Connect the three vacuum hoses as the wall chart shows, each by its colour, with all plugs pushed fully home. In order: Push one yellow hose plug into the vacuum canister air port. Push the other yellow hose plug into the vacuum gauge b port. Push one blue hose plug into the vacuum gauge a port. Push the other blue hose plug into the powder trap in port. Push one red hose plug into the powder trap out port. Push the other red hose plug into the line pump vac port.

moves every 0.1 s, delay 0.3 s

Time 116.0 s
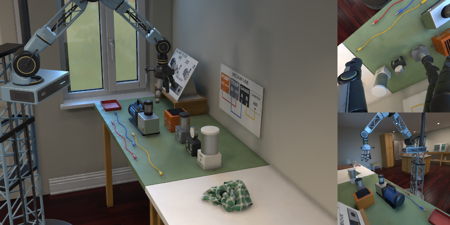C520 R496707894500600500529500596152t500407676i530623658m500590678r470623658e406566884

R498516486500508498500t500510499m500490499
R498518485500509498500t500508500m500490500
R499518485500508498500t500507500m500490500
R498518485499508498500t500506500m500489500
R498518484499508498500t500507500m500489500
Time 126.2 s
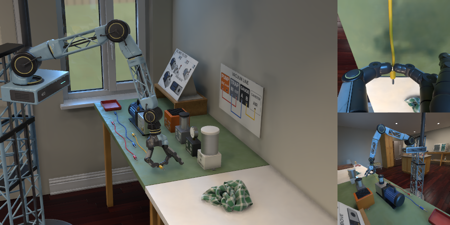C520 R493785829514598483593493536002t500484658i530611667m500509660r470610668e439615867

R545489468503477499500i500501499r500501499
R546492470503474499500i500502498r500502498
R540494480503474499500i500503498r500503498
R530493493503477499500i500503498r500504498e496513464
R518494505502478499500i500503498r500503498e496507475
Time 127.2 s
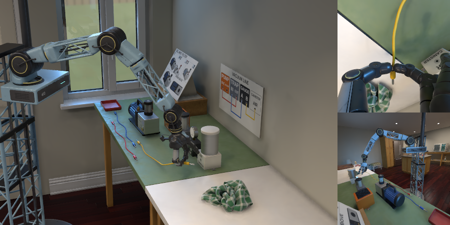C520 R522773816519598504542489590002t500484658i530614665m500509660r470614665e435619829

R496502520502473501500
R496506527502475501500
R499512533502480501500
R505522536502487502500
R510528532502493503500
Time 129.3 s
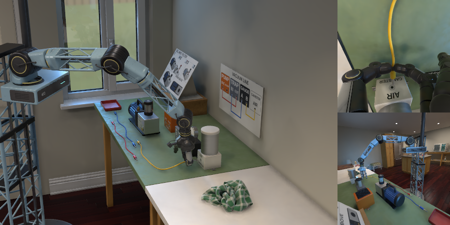C520 R529786843506598520473483595002t500484658i530610668m500509660r470609668e439641826

R505500501
R504500502
R505499502
R505499502
R504500501
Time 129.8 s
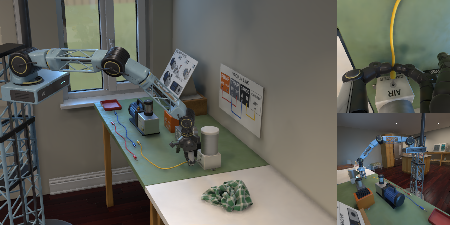C520 R531786844506598520473482595002t500484658i530610668m500509660r470609668e439644827

R504500501500498499500
R505499502500496498500
R505499502501495498500
R505499502501495498500r500500501
R506498503501495498500r500501500
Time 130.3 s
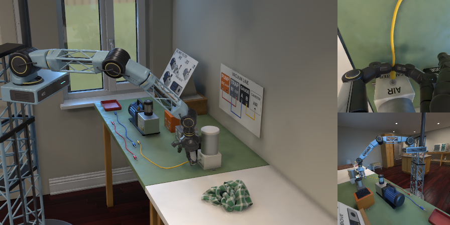C520 R534786845506598520472483594002t500484658i530610668m500509660r470609668e440646828

R507497504501494497500i500501499
R506498504501494497500i500502499r500502499
R506498503501494497500i500503498r500503498
R508498504i500503498r500503498
R510498505r500502498
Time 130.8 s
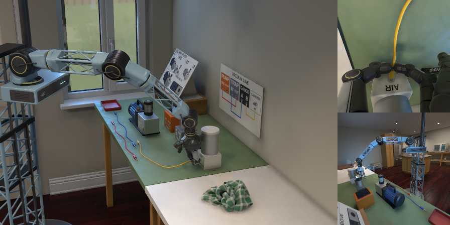C520 R536786846507597522463483591002t500484658i530610668m500509660r470610668e439648827

R511497506i500502499r500502498
R509498505m500494497
R508498505i500499500m500493496r500501500
R509498505t500505498i500498501m500492496r500498501
R509497505500499499500t500506497i500498502m500492495r500496502
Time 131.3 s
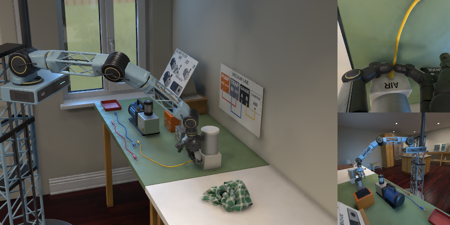C520 R538786846508597523458483589002t500484658i530614665m500509660r470614666e440651827

R509497506i500498502m500491495r500498501
R508498505t500506497i500496502m500490495r500498502
R505498504t500507497i500499501m500489494r500497502
R503498503t500507496i500497501r500495503
R501499503t500508496i500496502m500488493
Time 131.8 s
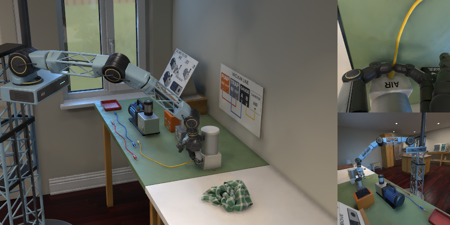C520 R539786846508597523458483589001t500484658i530613667m500509660r470612667e440652828

R500500503i500498501m500487492r500497502
R500500503t500509495i500497502r500497502
Rt500510495i500496502m500486492r500496502
Rt500510494i500495503m500485491r500496502
Rt500511494i500496502r500497502
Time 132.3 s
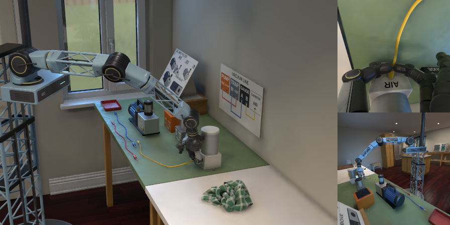C520 R539786846509597523457483589001t500484658i530607670m500508660r470607670e440651827

hold
R500500501t500507496i500505497m500491494r500505497
R500499501t500504498i500515491m500498498r500516490
R497497501t500498500i500516489m500507500r500519487
R492494503500498500500t500494500i500515488m500512500r500515489
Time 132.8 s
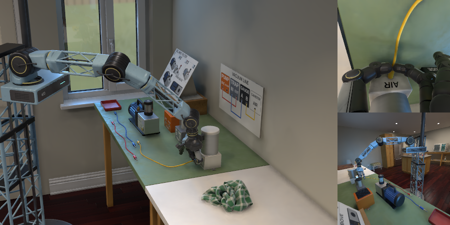C520 R539786846509597523457483589001t500484658i530602672m500508660r470603673e440651827

R480490511499491500500t500489501i500510492m500516500
R468487521499485499500t500490498m500510500r500504496
R459488531499480499500t500496496e496461501
R453491537499478499500t500503495
R454494539500477499500t500504499
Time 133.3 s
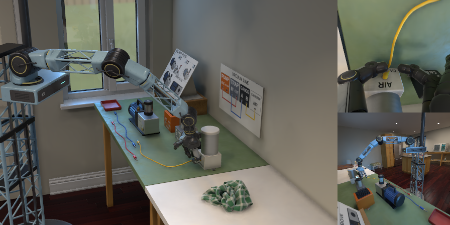C520 R533783849507597523450484585025t500473661i530624658m500521660r470623659e439646826

R455497539500477500500
R455499539500477500500t500503501
R455499541500477499500
R455501541500478499500
R456502540500478499500
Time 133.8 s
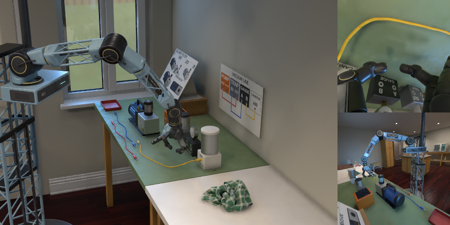C520 R509780869501597523419487557027t500473658i530625657m500523660r470624657e437628827

R457503539500477499500
R457504540500477499500
R457506541501478499500e504494526
R457508541501478499500e505498529
R459509538500479499500e505501528
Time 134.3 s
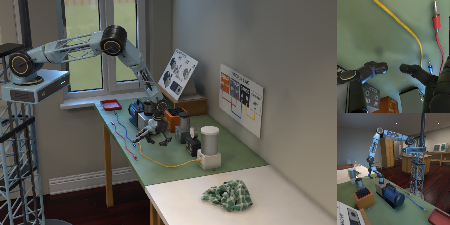C520 R485781891495598521402491518026t500474658i530625657m500523660r470625657e437619835

R463511534500481500500e505504527
R474511525501485500500e504506521
R484511516501490500500e503507513
R493507507
R497504502
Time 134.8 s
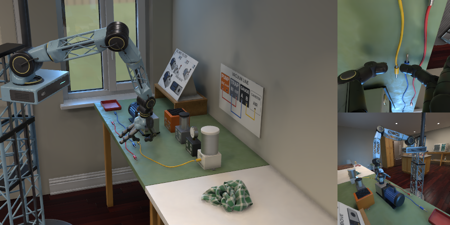C520 R463786912489598518402493479026t500474658i530625657m500523660r470625657e439618851

hold
hold
Rt500499500m500501500
R500500500500503500500t500498500
R500500501500507500500m500501500
R500501502500509500500t500499500m500501500
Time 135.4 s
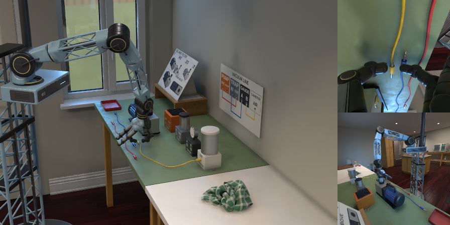C520 R460789915488598518404493474026t500474658i530625657m500523660r470625657e440621855

R500502502500510500500
R499503501500510500500
R500503500500510500500
R499503501500510500500
R499503502500510500500
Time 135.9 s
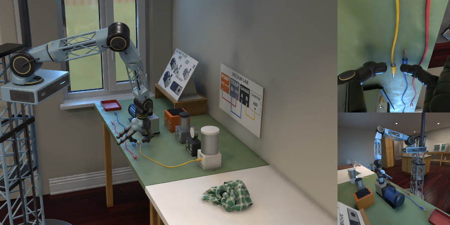C520 R461790916490598520401493486028t500473658i530625657m500525660r470625657e440620857

R500504502500507499500
R500504502
R499505502
R499505502
R500499499
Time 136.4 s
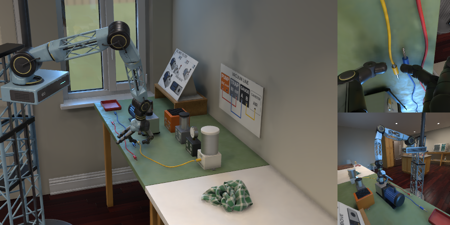C520 R461792916494598521400493504029t500473658i530625657m500525660r470625657e440619862

hold
hold
hold
hold
hold
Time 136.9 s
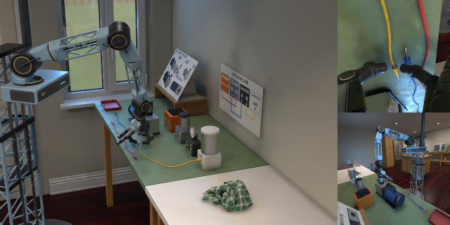C520 R461792917494598521400493504028t500473658i530625657m500524660r470625657e440619862

R498500499t500503500m500497500
R496500499t500503499i500499500m500497499r500499501
R497500499t500502500i500500499m500499500r500501500
Rt500504500i500501499m500497500
Rm500496500
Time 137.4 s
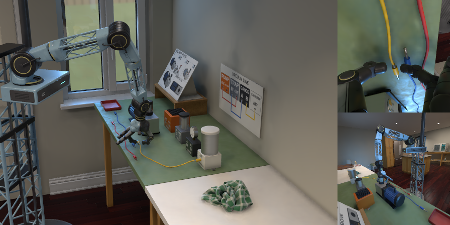C520 R460792917494598521400494504028t500473658i530625657m500524660r470625657e440619862

Rt500504500m500496500
Rt500504500m500495500
Rm500496501r500501499
Rt500504500m500496501
Rt500504500m500495500
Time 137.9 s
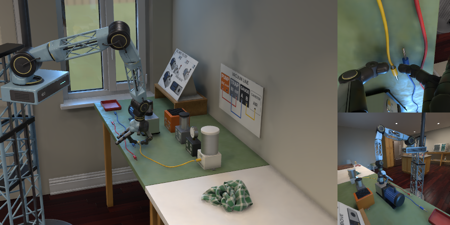C520 R460792916494598521400494504018t500478658i530625656m500519660r470624658e440619862

Rt500504500m500495500
Rt500504500m500495500
Rt500504500m500495500
Rt500505499m500495499
Rt500505499m500495499
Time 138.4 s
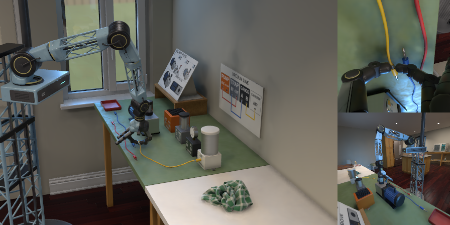C520 R460792916494598521400494504006t500483658i530625656m500513660r470623659e440619862

Rt500505499m500495500
R500498500t500505499m500495500
R500494500t500505499
R500489500t500506499
R499486500
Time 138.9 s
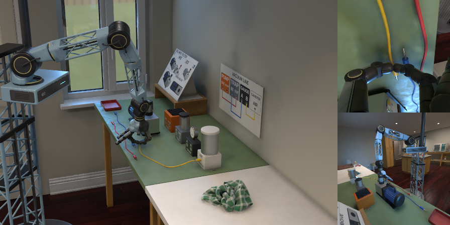C520 R460792916494598521400494504000t500488659i530625657m500507661r470623659e440619862

R500483500t500502498m500496497
R500484500i500499501m500499498r500501499
R500489500
Ri500498502m500497497
R500500500t500503498i500497503m500496497r500499500
